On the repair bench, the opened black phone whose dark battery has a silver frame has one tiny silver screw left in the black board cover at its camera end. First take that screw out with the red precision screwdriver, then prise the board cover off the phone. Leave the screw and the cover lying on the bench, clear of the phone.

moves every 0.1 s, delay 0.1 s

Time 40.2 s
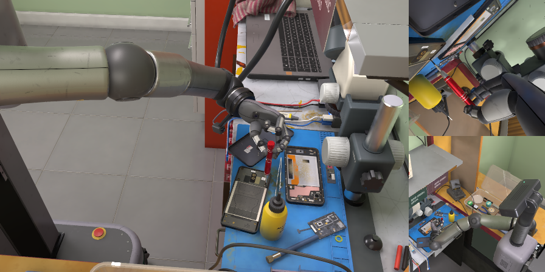C544 R530634378501503400600503502005t512530604i520548605m505547605r491536546e470586374

R496502499500483501500
R497502499501483501500
R496502499501483501500
R497503499501483501500
R497503499500483500500
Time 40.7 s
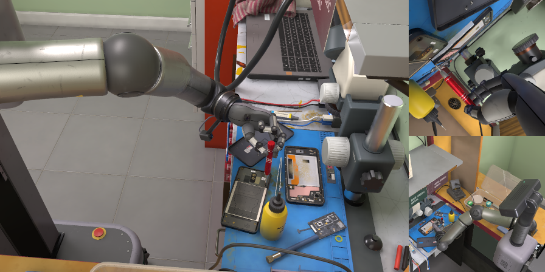C544 R530634378525504403597504525005t512530604i520548605m505548605r491536546e472578367

R497503499500482500500
R497502498500482501500e503488482
R497502498500483501500t506517494
R497502498500483501500
R497503499501483501500
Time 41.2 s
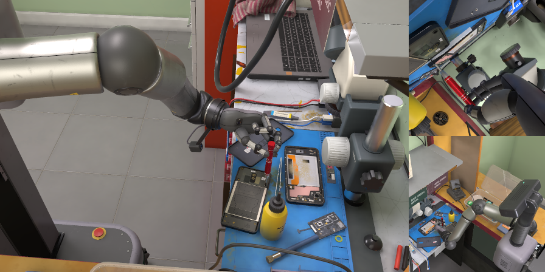C544 R530634378547503412588504547005t512530604i520548605m505548605r491536546e474572360

R497503499501482501500
R497503498500482501500
R497503498500483501500
R497503498500483501500
R498503498500483501500
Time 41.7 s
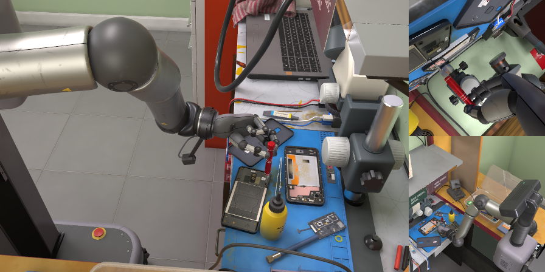C544 R529634378567503425574504567006t512530604i520548605m505548605r491536546e473567356

R498503498500482501500
R498503498500482501500
R498503497500483501500
R498503497500483501500
R498503498500483501500
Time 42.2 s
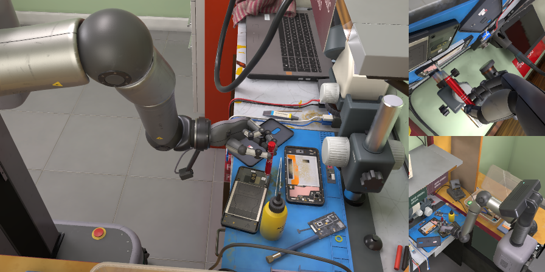C544 R529634377582503443557504582006t512530604i520548605m505548605r491536546e473562352

R498503498500482501500
R498503498501482501500
R498503497501482501500
R498503497500483501500
R498503497500483501500e499497489
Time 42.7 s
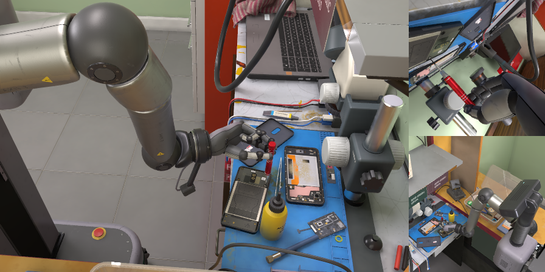C544 R529634377594503465535503594005t512530604i520548605m505548605r491536546e472559349

R499503498500483501500
R499503498500482501500
R499503497500482501500
R499503497500482501500
R499503497500483501500
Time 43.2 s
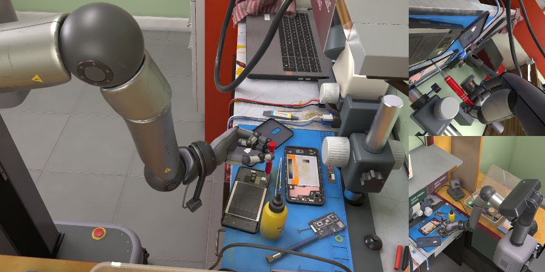C544 R529634377599503488512503599005t512530604i520548605m505548605r491536546e471557345

R500503497499483501500
R500503497499483501500
R500503497500482501500
R500503498500482501500
R499503498500482501500
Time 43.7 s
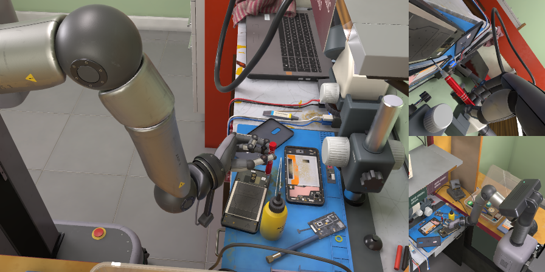C544 R530634376599503512488503599005t513530604i520548605m505548605r491536546e471557343

R499503498500483500500
R500503498500483500500
R500503498499483501500
R500503498499482501500
R500503498499483501500
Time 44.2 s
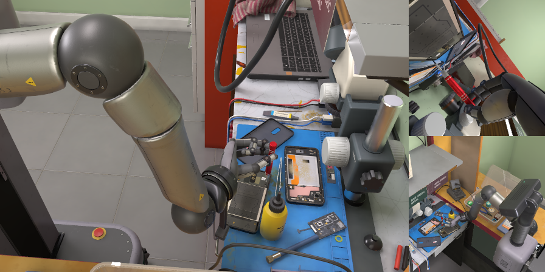C544 R530634376594503535465504594005t513530604i520548605m505548606r491536546e472560343

R500503498500485501500
R500503499500489501500
hold
hold
hold
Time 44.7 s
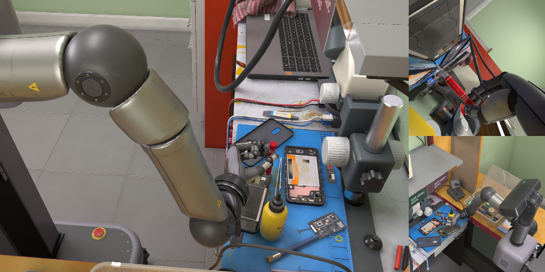C544 R530634376588503548452503588005t512530604i520548605m505548606r491536546e472562343

hold
R500498500
R500495501499502500500
R499494503500515500500
R498495506500529500500
R496496507500541500500
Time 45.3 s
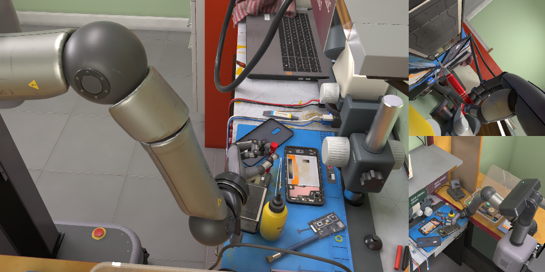C544 R530633376591503541459503591005t515530604i520549606m505547605r491536546e472559343

R496498508499546500500
R497500508499548501500
R498501508499548501500t501517493m499492496
R499501507499548501500e504510517
R500501506499549501500e506519520
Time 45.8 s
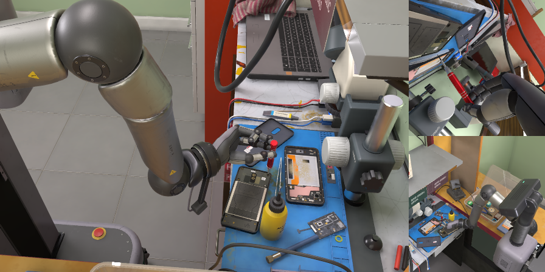C544 R530632377598503478522503598005t515530604i520550606m505547605r491536546e472557347

R501501506500549501500
R502500505500550501500
R502501505500549501500t500516494m500493497
R502501505500549501500
R503501504500549501500
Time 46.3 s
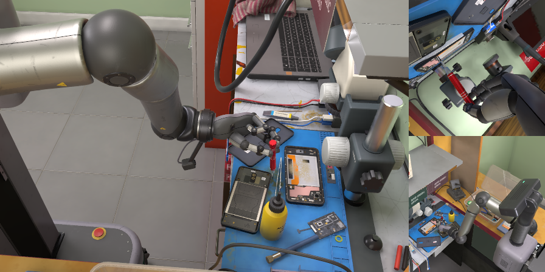C544 R530632378562503422578503562005t515530604i520550606m505547605r491536546e473568358

R504500504500548501500
R504500503500544501500e492546538
R503500502500540500500
R502500500500534500500
R501500499500523500500
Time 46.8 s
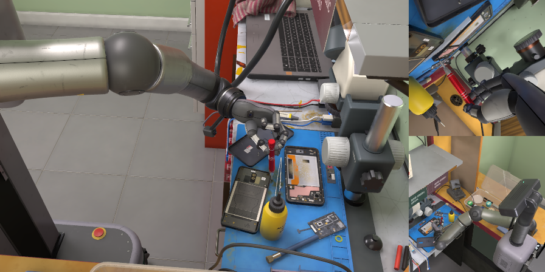C544 R530633378504503400600504504005t514530604i520550606m505547606r491536546e470585374

hold
hold
hold
Rt500516494i499492498
hold
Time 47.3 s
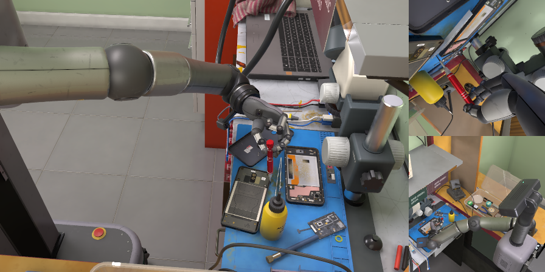C544 R530633378489503401599504489005t514530604i520550606m505547606r491536546e467590378

hold
R500499500501500500500
R500499500502502505500
R500499500504504510500
R499499500503504510500
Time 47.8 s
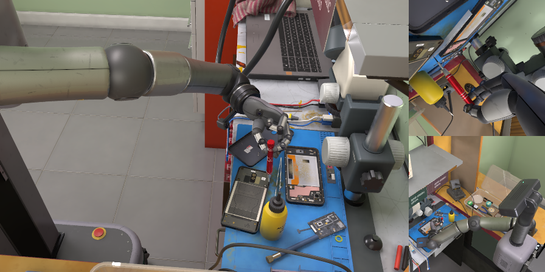C544 R530633378488504401599507488005t514530604i520549606m505548606r491536546e467590379

hold
hold
hold
Rt499516494
hold
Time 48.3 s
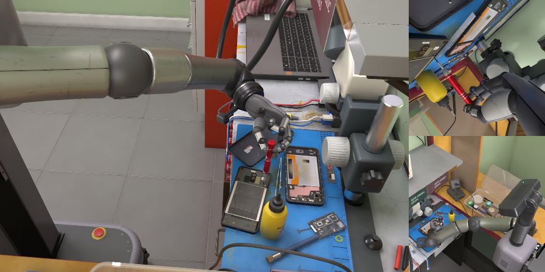C544 R530633378485505401598515486005t514530604i520549606m505548606r491536546e467590379

R500499500500500499500
R500499501500500498500
R499499501499500497500
hold
hold
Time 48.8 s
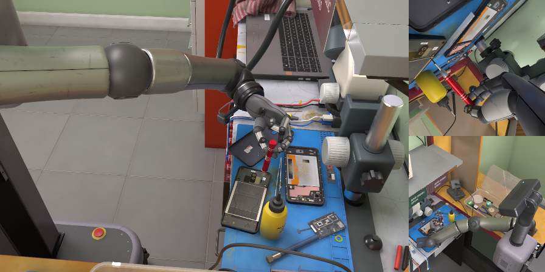C544 R530633378485505401598513486005t512530604i520549606m505548606r491536546e467590379

hold
hold
R500500500
Re500507497
Re500510494
hold
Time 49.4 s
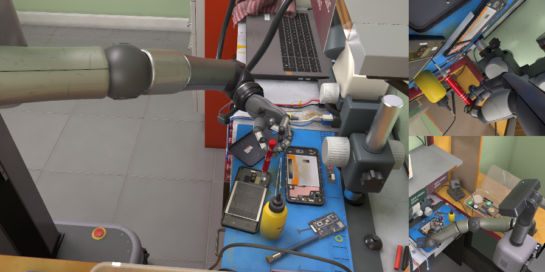C544 R530633378485505401598512486005t512530604i520549606m505548606r491536546e467592379

R499499499499501496500e498511497
R499500500498501492500
R499501500
R499501500499501495500
R500501500t502516494m500491496
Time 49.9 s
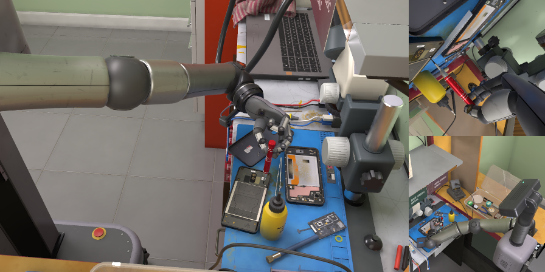C544 R530633378484505401599505485005t512530604i520549606m505548606r491536546e465596379

R500502500
hold
hold
R499500500
hold
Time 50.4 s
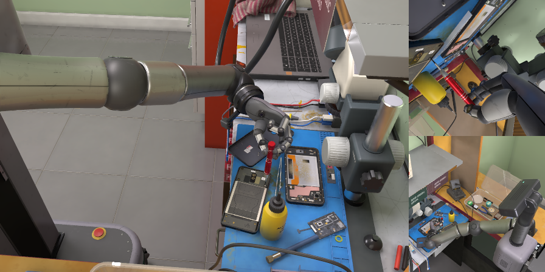C544 R530634378484505401599504484006t513530604i520549606m506548606r491536546e464597380

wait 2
R499497500
R499495500
hold
R499498500
hold
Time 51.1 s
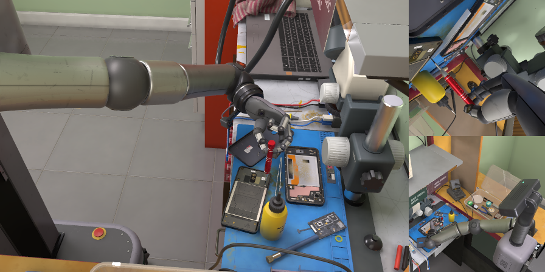C544 R530633378484505401599504484006t513530604i520549606m506548606r491536546e465595379

hold
hold
R499500501499500500500
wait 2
R499500500
R499501500
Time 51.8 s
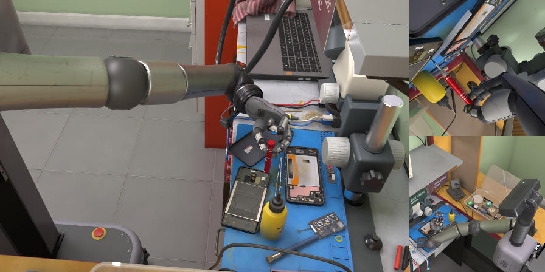C544 R530634378484504401599504484006t513530604i520549606m506548606r491536546e465596380

hold
R499501500
Rt502516494m499490495
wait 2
R500497500
R500495500
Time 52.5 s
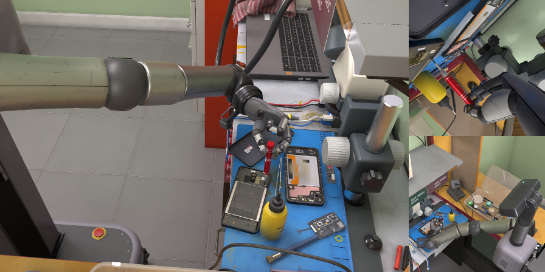C544 R530634378484504401599504484005t513530604i520549606m506548606r491536546e465596380

hold
R499498500
hold
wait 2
R499499500500500501500
R500499499501500502500
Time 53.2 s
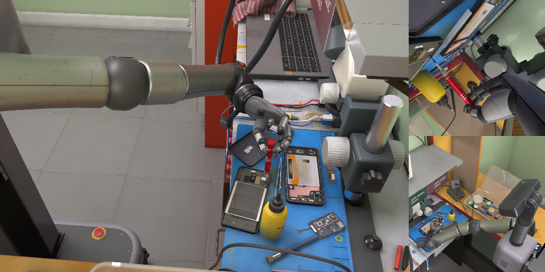C544 R530633378484504401599504484005t513530604i520549606m506548606r491536546e465596380

R500500499
hold
R499501500
R499502501
hold
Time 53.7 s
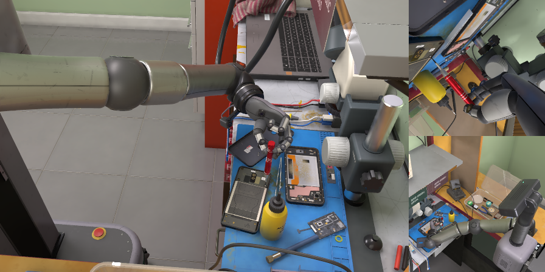C544 R530634378484504401599506484005t513530604i520549606m506548606r491536546e465596379

hold
hold
hold
R499502500
R499504500500499501500
R499504500500497501500
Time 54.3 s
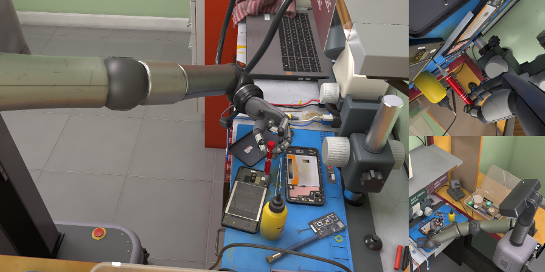C544 R530634378484504401599506484005t513530604i520549606m506548606r491536546e465596380

R499503500501494501500
R499503500501491500500
R498503500501488500500
R497503499500486500500
R497502499500484501500t504516494i499492497e511488468
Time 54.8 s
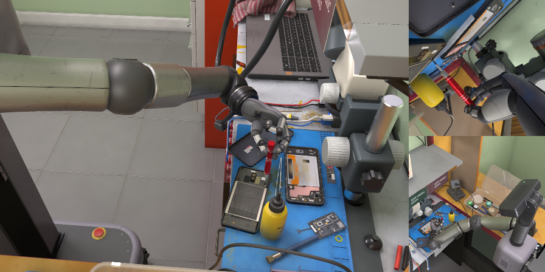C544 R530634378496504400600506497005t512530604i520549606m505548606r491536546e469592372

R497502499500483501500
R496502499501483501500
R496502500501483501500
R496503500501483501500
R497502499500483500500
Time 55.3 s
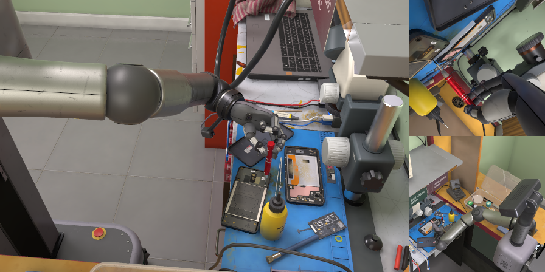C544 R530634378520505402598506520005t512530604i521549606m505547606r491536546e472587361

R497503499500482500500
R497503499500482500500t505516494
R497503499500483501500
R497503498500483501500
R497503499500483501500
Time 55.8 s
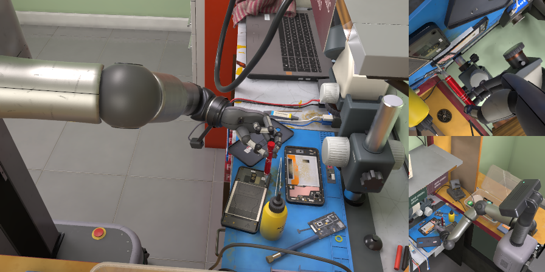C544 R530634378542504410590506543006t512530604i521548606m505547606r491536546e474581353

R497503498500483501500e500489480
R497502498500483501500
R497503498500482501500
R497503498501482501500
R497503498500482501500
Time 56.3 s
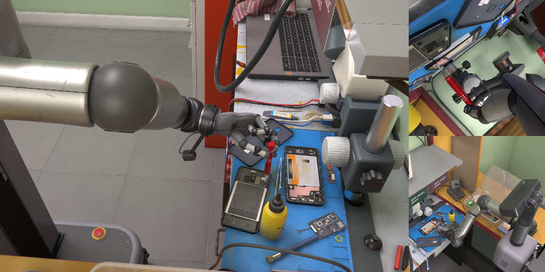C544 R529634377563504422578506563006t512530604i521548606m505547606r491536546e474576345

R498503498500483501500
R498503498500483501500e497491482
R498503498500483501500
R498503498500482501500
R497503498500482501500t506517494m499491496
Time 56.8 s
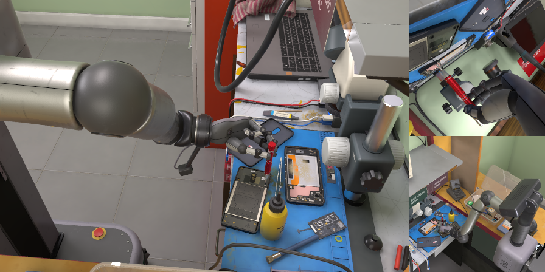C544 R529634377579504439561506579006t512530604i521548606m505547606r491536546e473571339

R498503498500482501500
R498503498500483501500
R498503498500483501500
R498503498500482501500
R498503497500482501500
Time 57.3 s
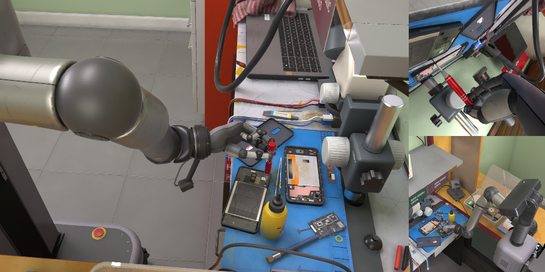C544 R529634377591504460540506591006t513530604i521548606m505547606r491536546e471567333

R499503497500482501500e494493485
R499503497500483501500
R499503498500483501500
R499503498500483501500
R499503497500482501500
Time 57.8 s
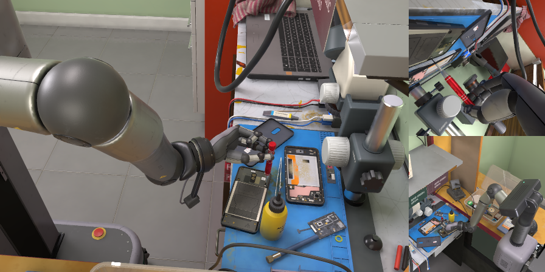C544 R529634377598504483517506598006t513530604i521548606m505547606r491536546e469563328

R499503497500482501500
R500503497500482501500
R500503497499483501500
R500503498499483501500
R499503498499483501500e497500493
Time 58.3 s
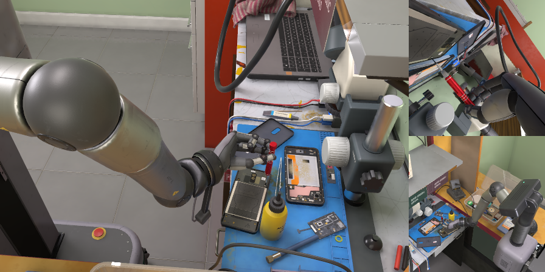C544 R530634377600504506493506600006t513530604i521548606m505547606r491536546e467562325

R500503498500482501500
R500503497500482501500
R500503497500482501500
R499503498499482501500
R500503498499483501500
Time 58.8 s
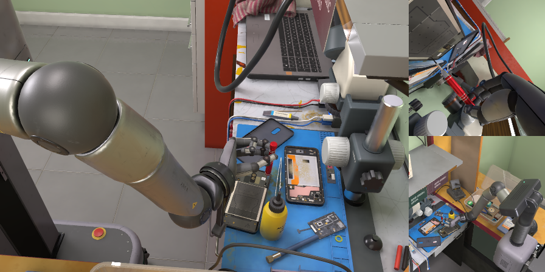C544 R530634376595504530469506595006t513530604i521548606m505547606r491536546e467562325

R500503498499483501500
R500503498499484501500
R500503499500488501500
hold
hold
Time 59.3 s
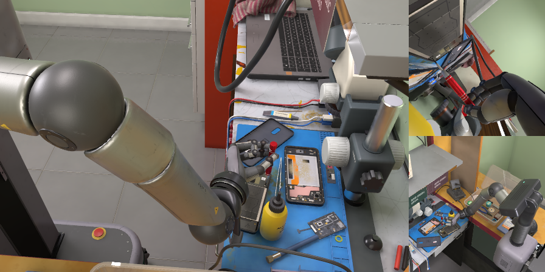C544 R530634376588504548452506588006t513529604i521548606m505547606r491536546e468563327

hold
hold
R499499501
R499495501499503500500
R499494503500516500500
R498495506500531500500
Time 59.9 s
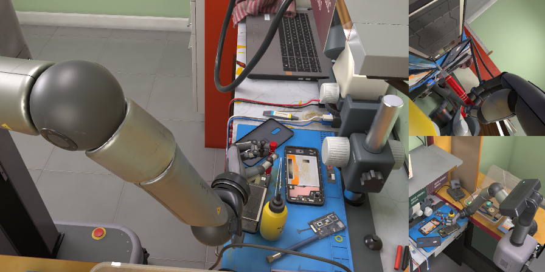C544 R530634376588504547453506588006t514530605i521549606m505547606r491536546e468562326

R497496508500542500500
R496498509500546501500i498491497m500493496
R496500508499548501500
R498501507499549502500
R499502506498550502500
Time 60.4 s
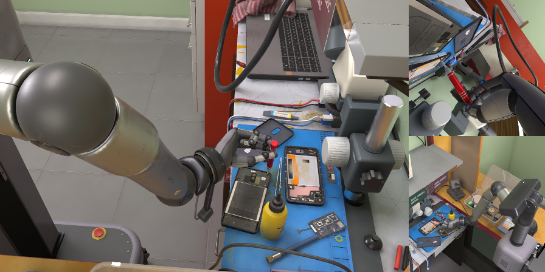C544 R530632377600504491509504599005t516530605i521549606m505546605r491536546e468563326

R500502506498551501500t501517494m499494497
R501502506499551501500e515532543
R502501506499551501500e513535547
R502500505500551501500e508537548
R503500505500551501500e504537551
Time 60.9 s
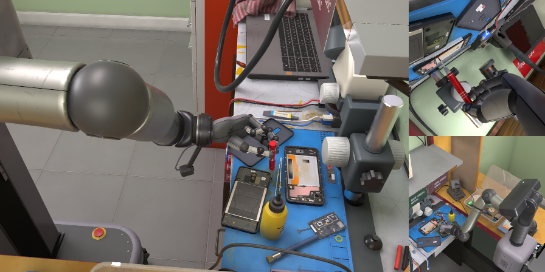C544 R530632377570504429571506570005t516530605i521549606m505546605r491536546e473575343

R503500505500550500500t500516494e500538557
R504501504500549500500e494537558
R503500503500543500500
R503500502500537501500
R503500501500532500500
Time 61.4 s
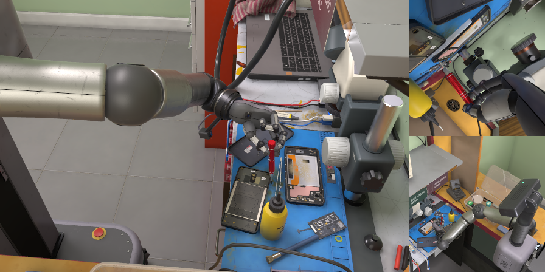C544 R530633378511504401599506511005t515530605i521549606m505547605r491536546e471589366

R502499500500525500500
R500499499
R499499499
hold
Rt500516494
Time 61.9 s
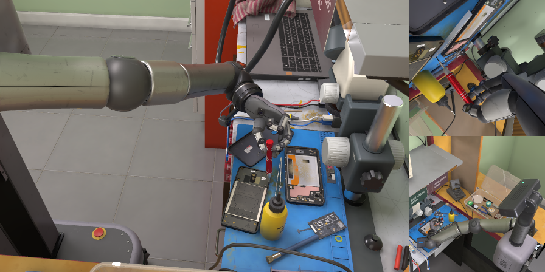C544 R530633378484504401599507485005t515530605i521549606m505547605r491536546e466595378

hold
hold
hold
hold
Re501496503
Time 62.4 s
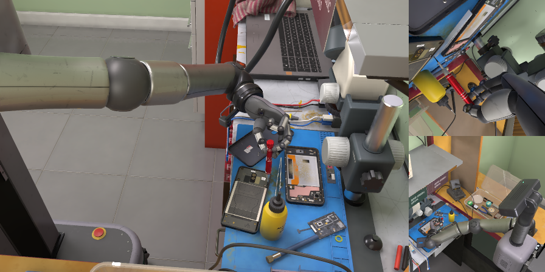C544 R530633378484504401599507485005t514530605i521549606m505547606r491536546e466595378

hold
hold
hold
hold
hold
R499499500502500503500t499516494
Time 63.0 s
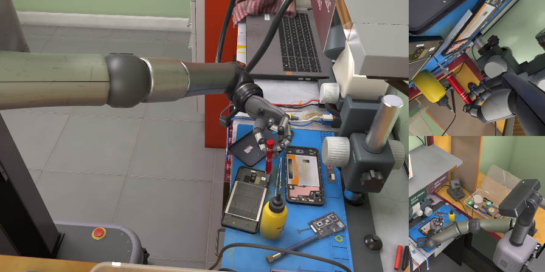C544 R530633378484504401599507485005t514530605i521549606m505547606r491536546e466594379

R499499500503500506500
hold
hold
R500499500
hold
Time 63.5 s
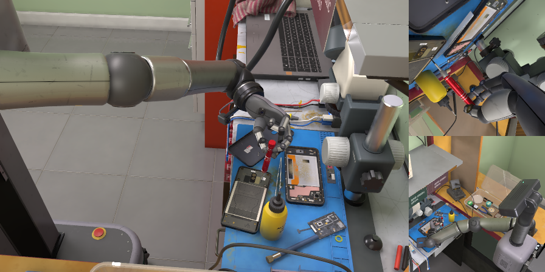C544 R530633378484506401598512485005t512530604i521549606m505548606r491536546e467593378

hold
hold
R499500500498500495500
R499500500497501491500
R499500501497501492500
R499499501498500495500
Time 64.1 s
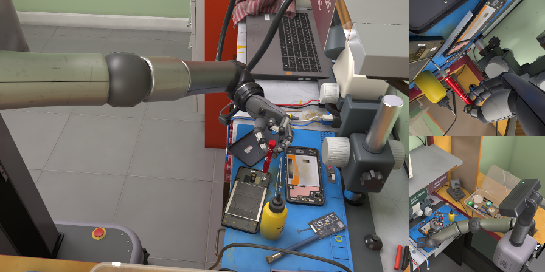C544 R530633378484505401599507484005t512530604i521549606m505548606r491536546e466594380

Rt502516494i497491497
hold
hold
hold
R500500500
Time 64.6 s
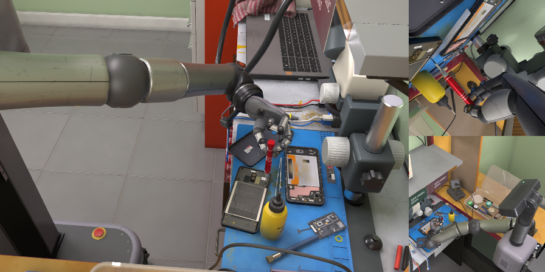C544 R530633378484504401599504484005t513530604i520549606m504548606r491536546e465595380

R500500499
R499501499500500501500
hold
R499501500
R499501500
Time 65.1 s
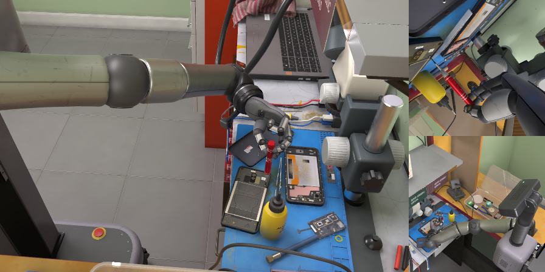C544 R530634378484504401599505484005t513530604i520549606m504548606r491536546e465595380

hold
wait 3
R500501500
hold
R499501500
hold
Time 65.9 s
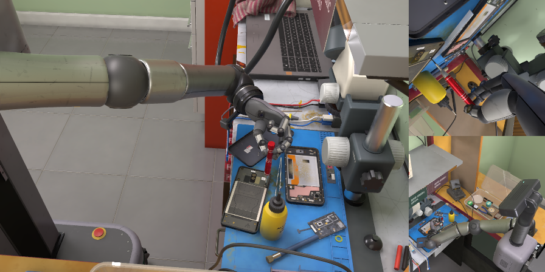C544 R530634378484504401599504484005t512530604i520549606m504548606r491536546e465596380

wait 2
R500498500
R500496500
R499496500
R499497500
R499499501
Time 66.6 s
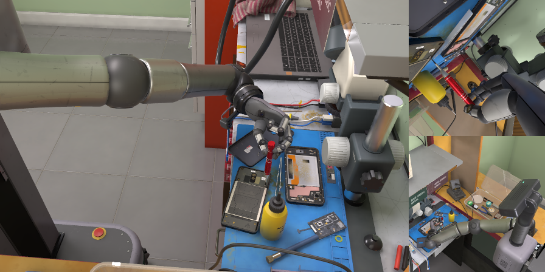C544 R530633378484504401599505484005t513530604i520549606m504548606r491536546e466594379

hold
hold
hold
R499499500
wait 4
Re500504498
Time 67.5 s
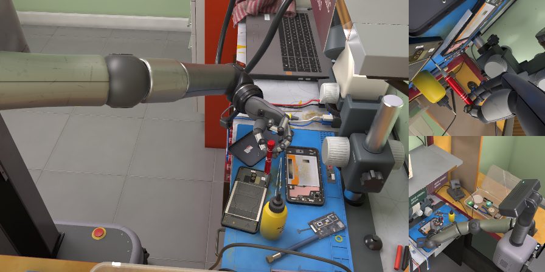C544 R530633378484504401599505484005t513530604i520549606m504548606r491536546e465595379

hold
hold
hold
R500500501
hold
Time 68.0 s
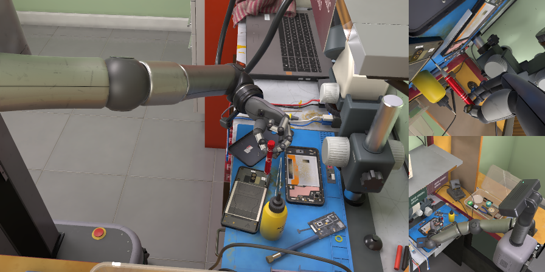C544 R530633378484504401599505484005t513530604i520549606m504548606r491536546e465596379

R500501501
R499502500
hold
hold
hold
R500498500
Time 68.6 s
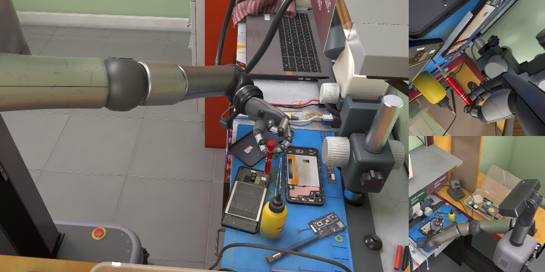C544 R530634378484504401599504484005t512530604i520549606m504548606r491536546e465596380

R500496500i498490496
hold
hold
R499499500
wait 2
R498500500
hold
